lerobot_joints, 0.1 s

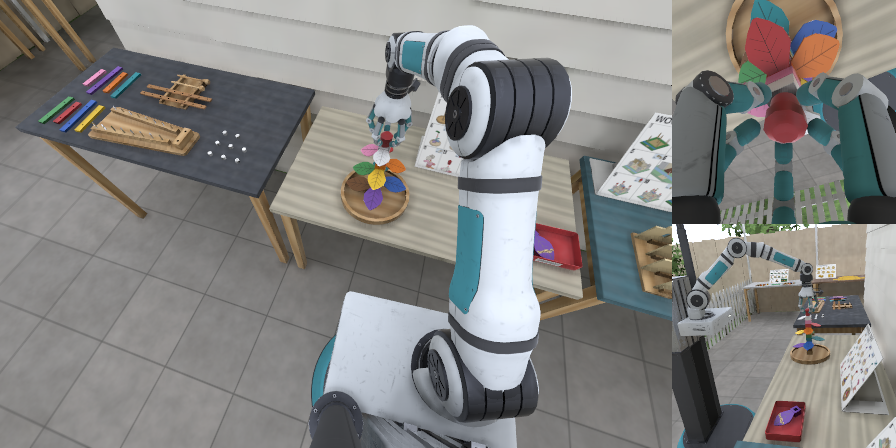R joints -18 40 77 0 63 -168, 666 198 1035, 0 0 -100, -100 -10 0, 45, tips 0 -31 146, 29 -9 146, 18 25 146, -18 25 146, -29 -10 146. Torso joints 721. Camera 7 203 1649, 47 11 -88, 23 -97 0
{"j1.pos": -18.1, "j2.pos": 39.7, "j3.pos": 76.9, "j4.pos": -0.1, "j5.pos": 63.3, "j6.pos": -167.6, "grip.pos": 29, "thumb_x.pos": 0.0, "thumb_y.pos": -30.8, "thumb_z.pos": 146.2, "index_x.pos": 29.1, "index_y.pos": -9.0, "index_z.pos": 146.1, "middle_x.pos": 18.1, "middle_y.pos": 24.5, "middle_z.pos": 146.5, "ring_x.pos": -18.4, "ring_y.pos": 24.7, "ring_z.pos": 146.2, "little_x.pos": -29.0, "little_y.pos": -9.8, "little_z.pos": 146.0, "t1.pos": 721.1}

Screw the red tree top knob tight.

{"j1.pos": -18.0, "j2.pos": 39.7, "j3.pos": 76.9, "j4.pos": -0.1, "j5.pos": 63.2, "j6.pos": -167.3, "grip.pos": 28, "thumb_x.pos": 0.0, "thumb_y.pos": -29.4, "thumb_z.pos": 146.2, "index_x.pos": 27.6, "index_y.pos": -9.0, "index_z.pos": 146.1, "middle_x.pos": 17.2, "middle_y.pos": 23.1, "middle_z.pos": 146.4, "ring_x.pos": -17.4, "ring_y.pos": 24.2, "ring_z.pos": 146.2, "little_x.pos": -29.1, "little_y.pos": -9.9, "little_z.pos": 146.0, "t1.pos": 721.1}
